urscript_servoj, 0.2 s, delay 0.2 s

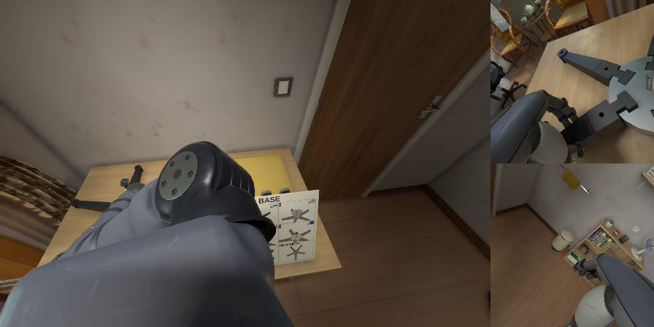R joints -3 124 18 121 101 -55 45, 462 -312 549, 0 0 -100, 100 0 0, 96, tips 15 -12 123, 21 106 124, 4 106 125, -13 107 122, -28 104 102. L joints -58 0 63 85 29 -84 135, -261 504 50, 4 8 -100, 90 42 7, 26, tips 15 -27 124, 24 -68 125, 6 -68 124, -11 -43 56, -22 -42 51. Torso joints 877. Base. Head 72 48. Camera 75 75 786, 21 63 -74, 95 -32 0
servoj([-0.0471, 2.1615, 0.3211, 2.1198, 1.7604, -0.9654, 0.7879]) # right
rq_move(0) # right
set_thumb([0.015, -0.012, 0.123]) # right
set_index([0.021, 0.106, 0.124]) # right
set_middle([0.004, 0.106, 0.125]) # right
set_ring([-0.013, 0.107, 0.122]) # right
set_little([-0.028, 0.104, 0.102]) # right
servoj([-1.0141, 0.0043, 1.0933, 1.4884, 0.5039, -1.4624, 2.3600]) # left
rq_move(186) # left
set_thumb([0.015, -0.027, 0.124]) # left
set_index([0.024, -0.068, 0.125]) # left
set_middle([0.006, -0.068, 0.124]) # left
set_ring([-0.011, -0.043, 0.056]) # left
set_little([-0.022, -0.042, 0.051]) # left
set_torso([0.877])
set_base([0.000, 0.000, 0.0000])
set_head([1.2503, 0.8379])

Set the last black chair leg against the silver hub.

servoj([-0.0472, 2.1604, 0.3201, 2.1192, 1.7599, -0.9652, 0.7868]) # right
servoj([-0.9939, 0.0014, 1.0817, 1.4669, 0.4771, -1.4354, 2.3727]) # left
rq_move(225) # left
set_thumb([0.020, -0.063, 0.108]) # left
set_index([0.022, -0.049, 0.119]) # left
set_middle([0.005, -0.049, 0.116]) # left
set_ring([-0.011, -0.044, 0.055]) # left
set_base([0.000, 0.000, -0.0002])
